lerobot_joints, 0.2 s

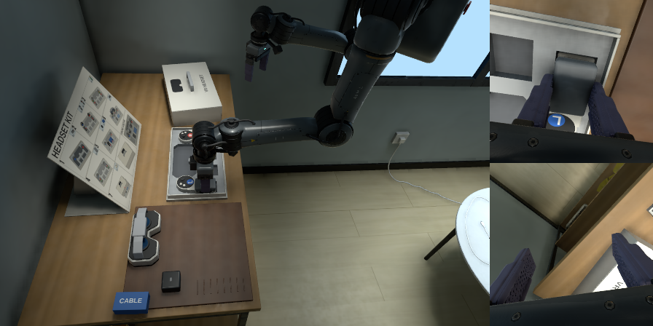R joints 19 -7 -37 86 21 -107 17, 463 11 200, 0 0 -100, 0 100 0, 94. L joints -1 -1 34 86 5 -86 0, 354 466 42, 0 0 -100, -63 78 0, 44. Torso joints 586. Base. Camera -76 994 882, 33 -60 -73, -83 -55 8
{"right_j1.pos": 18.7, "right_j2.pos": -7.1, "right_j3.pos": -37.1, "right_j4.pos": 86.4, "right_j5.pos": 20.6, "right_j6.pos": -106.6, "right_j7.pos": 17.5, "right_grip.pos": 100, "left_j1.pos": -0.5, "left_j2.pos": -0.8, "left_j3.pos": 34.2, "left_j4.pos": 86.5, "left_j5.pos": 5.0, "left_j6.pos": -85.7, "left_j7.pos": -0.2, "left_grip.pos": 47, "t1.pos": 586.5, "forward.pos": 0.0, "left.pos": 0.0, "turn_left.pos": 0.0}

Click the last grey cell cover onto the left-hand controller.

{"right_j1.pos": 18.7, "right_j2.pos": -7.1, "right_j3.pos": -37.1, "right_j4.pos": 86.4, "right_j5.pos": 20.6, "right_j6.pos": -106.6, "right_j7.pos": 17.5, "right_grip.pos": 100, "left_j1.pos": -0.2, "left_j2.pos": -0.7, "left_j3.pos": 34.4, "left_j4.pos": 84.4, "left_j5.pos": 4.9, "left_j6.pos": -84.0, "left_j7.pos": -0.3, "left_grip.pos": 37, "t1.pos": 586.4, "forward.pos": 0.1, "left.pos": -0.1, "turn_left.pos": 0.0}
